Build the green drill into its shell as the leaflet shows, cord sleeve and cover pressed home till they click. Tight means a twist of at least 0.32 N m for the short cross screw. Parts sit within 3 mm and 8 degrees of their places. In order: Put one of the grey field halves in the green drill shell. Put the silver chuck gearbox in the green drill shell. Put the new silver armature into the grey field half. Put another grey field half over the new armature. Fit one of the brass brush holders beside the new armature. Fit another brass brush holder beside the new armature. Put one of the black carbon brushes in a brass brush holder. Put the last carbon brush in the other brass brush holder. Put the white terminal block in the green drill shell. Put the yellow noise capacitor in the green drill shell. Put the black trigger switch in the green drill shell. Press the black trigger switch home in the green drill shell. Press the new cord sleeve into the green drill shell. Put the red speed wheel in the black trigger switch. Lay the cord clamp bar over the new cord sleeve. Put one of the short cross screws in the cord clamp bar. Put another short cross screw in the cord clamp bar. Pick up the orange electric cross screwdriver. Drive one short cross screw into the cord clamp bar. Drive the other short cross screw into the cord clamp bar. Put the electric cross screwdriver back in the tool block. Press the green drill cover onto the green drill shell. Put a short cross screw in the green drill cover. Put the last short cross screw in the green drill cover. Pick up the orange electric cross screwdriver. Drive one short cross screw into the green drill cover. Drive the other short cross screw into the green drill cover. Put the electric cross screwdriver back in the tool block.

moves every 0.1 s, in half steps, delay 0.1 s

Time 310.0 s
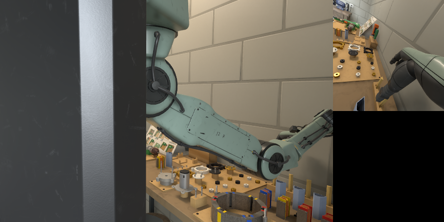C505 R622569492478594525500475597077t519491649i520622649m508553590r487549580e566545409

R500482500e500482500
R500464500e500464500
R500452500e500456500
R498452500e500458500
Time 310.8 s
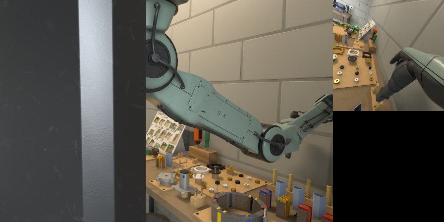C505 R622556492478594525500475597077t519491649i520622649m508553590r487549580e567532409

hold
hold
hold
hold
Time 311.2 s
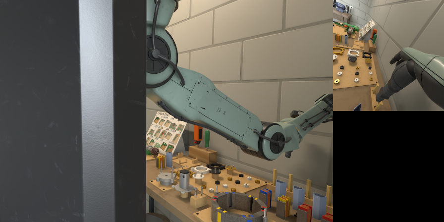C505 R622556492478594525500475597077t519491649i520622649m508553590r487549580e566532409

B500500503
B500500509
B500500517
B500500524
R497500504 B500500530
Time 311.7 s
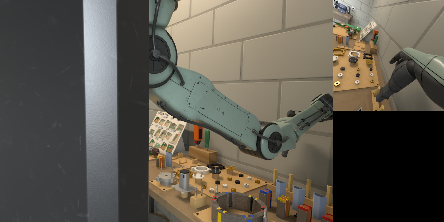C505 R618556495477594524497475597077t519491649i520622649m508553590r487549580e565532411

B500500535
B500500541
R498498500 B500500546
B500500551
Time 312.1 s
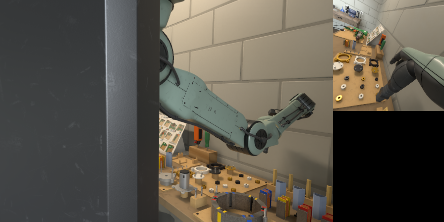C505 R602556510475594522487475596077t519491649i520622649m508553590r487549580e558532420

R498500502 B500500555
B500500559
R498500500 B500500562
B500500564
